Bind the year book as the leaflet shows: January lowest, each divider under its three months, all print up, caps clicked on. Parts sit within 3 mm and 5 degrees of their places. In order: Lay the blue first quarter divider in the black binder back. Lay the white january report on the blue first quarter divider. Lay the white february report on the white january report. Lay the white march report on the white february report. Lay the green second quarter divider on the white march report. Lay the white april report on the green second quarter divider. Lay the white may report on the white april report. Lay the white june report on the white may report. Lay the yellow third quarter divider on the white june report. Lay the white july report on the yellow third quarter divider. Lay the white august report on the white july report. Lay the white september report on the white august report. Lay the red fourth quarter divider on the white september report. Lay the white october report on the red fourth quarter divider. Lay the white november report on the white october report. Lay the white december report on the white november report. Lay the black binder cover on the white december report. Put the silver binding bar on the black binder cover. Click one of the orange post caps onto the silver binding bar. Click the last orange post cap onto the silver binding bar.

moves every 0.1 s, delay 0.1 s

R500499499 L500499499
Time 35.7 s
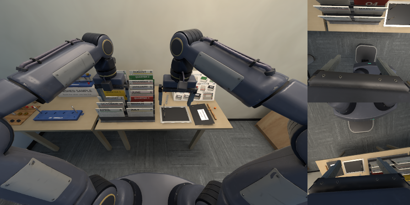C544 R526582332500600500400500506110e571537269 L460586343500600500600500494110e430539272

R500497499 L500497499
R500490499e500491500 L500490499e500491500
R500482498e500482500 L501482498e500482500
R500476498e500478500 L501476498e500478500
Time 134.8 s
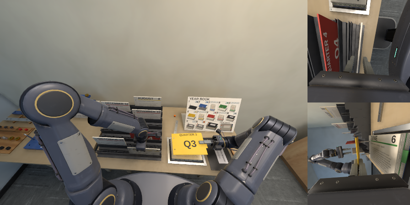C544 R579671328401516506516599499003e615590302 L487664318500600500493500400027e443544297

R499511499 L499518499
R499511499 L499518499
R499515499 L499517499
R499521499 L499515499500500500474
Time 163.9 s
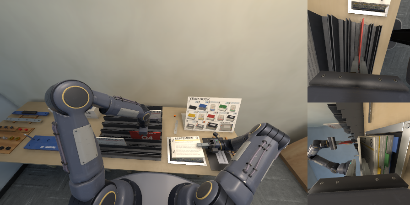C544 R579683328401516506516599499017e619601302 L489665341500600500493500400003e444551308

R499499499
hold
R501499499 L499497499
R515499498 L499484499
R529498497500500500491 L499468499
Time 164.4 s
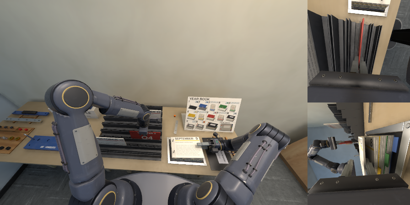C544 R579683328401516506516599499037e619601302 L489664341500600500493500400003e444551308

R530493498504500500500 L499457499498500500500
R521487499509500501500 L499452499496500500500
R505482501514499501500 L499449500494500500500
R489478502517499501500 L501449500492500500500
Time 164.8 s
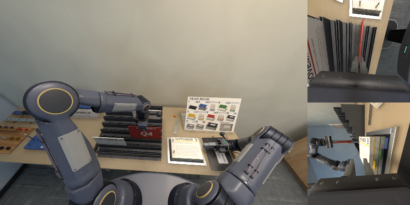C544 R591681327401515507515599505028e622602299 L489647341500600497493497400003e439546299

R482475503519499501500 L508452500491500500500
R481475503519499501500 L518458500491500501500
R481475503519498501500 L534473498490500501500
R482476502518498501500 L546489497490500501500
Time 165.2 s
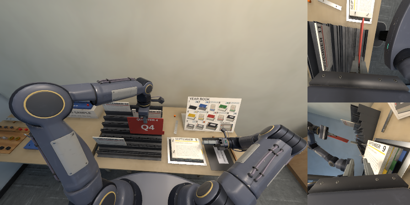C544 R585671329401512509514594532028e622594296 L493627341499599485493485401003e440545298

R482475502518499501500 L551497497491500501500
R481474502519499502500 L550499496492500500500
R482475502519498501500 L540500496493500499500
R482475502518499501500 L530501497494500500500
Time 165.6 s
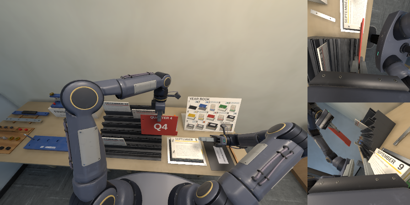C544 R577660330401508509512581558028e620586292 L514624340497596471494471405003e454551309

R481475502519499501500 L516501497
R481476502519498501500 L504500498
R481475502518498501500 L499499499
R481475502518499502500
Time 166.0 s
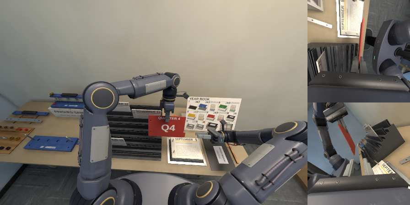C544 R569650332400504508509562578028e618579289 L522624339497594466494466406003e461555313

R479474502519499502500
R478473502517499501500
R477473502511499500500e494485491
R478479501505500500500e494488494
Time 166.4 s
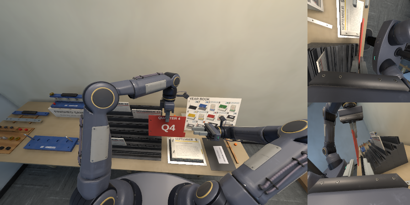C544 R561639333400500507507538592028e615573286 L522624339497594466494466406003e461555313

R486488499
R495495499
hold
hold
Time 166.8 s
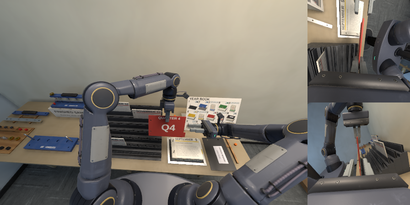C544 R555633334400500507507534594028e614569284 L522624339497594466494466406003e461555313

R489500499
R479500499
R474499500
R474499500
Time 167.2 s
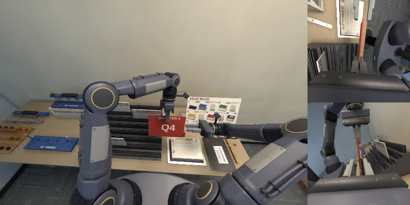C544 R551633334400500507507534594028e613569285 L522624339497594466494466406003e461555313

R475499500
R479499500500500500500
R487499500
hold
